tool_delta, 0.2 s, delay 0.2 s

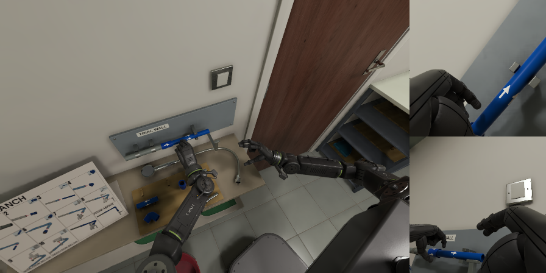R 146 665 391, -96 27 -4, -27 -87 42, 81, tips 13 -11 103, 20 89 104, 5 90 105, -8 33 56, -18 33 51. L -105 650 419, -46 53 71, 14 83 -54, 25, tips 12 -13 105, 13 -65 105, 5 -37 62, -8 -34 55, -18 -33 50. Base. Camera 826, -2 81 59, 100 2 0

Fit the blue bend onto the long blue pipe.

R501500501500500500500t500500500r500501499l500499499 L434573475482517531501t500501500i500500500m500500500r500500501l501500500 B500500500
